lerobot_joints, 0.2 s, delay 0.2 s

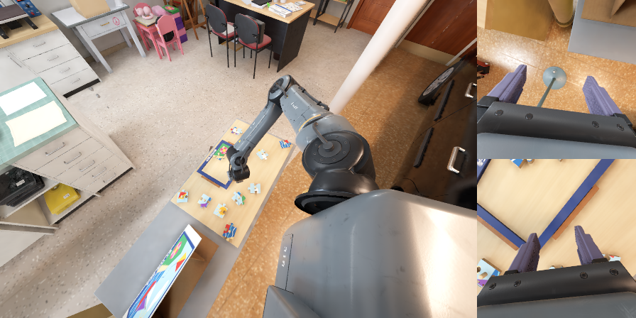R joints 51 67 -103 115 -47 -54 1, 297 -392 83, 21 -30 -93, -82 -57 0, 58. L joints -27 -7 25 138 38 -97 102, 245 423 212, 23 12 -96, -25 -95 -18, 94. Torso joints 648. Base. Head -73 61. Camera 179 -62 903, 14 -46 -88, -96 -29 0
{"right_j1.pos": 50.6, "right_j2.pos": 67.4, "right_j3.pos": -103.5, "right_j4.pos": 114.7, "right_j5.pos": -47.1, "right_j6.pos": -53.7, "right_j7.pos": 1.5, "right_grip.pos": 62, "left_j1.pos": -26.7, "left_j2.pos": -7.4, "left_j3.pos": 25.3, "left_j4.pos": 138.1, "left_j5.pos": 38.0, "left_j6.pos": -96.9, "left_j7.pos": 101.8, "left_grip.pos": 100, "t1.pos": 647.7, "forward.pos": 0.0, "left.pos": 0.0, "turn_left.pos": 0.0, "pan.pos": -73.0, "tilt.pos": 61.4}

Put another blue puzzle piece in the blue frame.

{"right_j1.pos": 44.8, "right_j2.pos": 51.9, "right_j3.pos": -100.4, "right_j4.pos": 114.6, "right_j5.pos": -69.4, "right_j6.pos": -62.1, "right_j7.pos": 33.4, "right_grip.pos": 62, "left_j1.pos": -26.6, "left_j2.pos": -7.5, "left_j3.pos": 25.3, "left_j4.pos": 138.1, "left_j5.pos": 38.0, "left_j6.pos": -96.9, "left_j7.pos": 101.7, "left_grip.pos": 100, "t1.pos": 648.0, "forward.pos": -0.1, "left.pos": 0.0, "turn_left.pos": 0.0, "pan.pos": -73.0, "tilt.pos": 61.4}
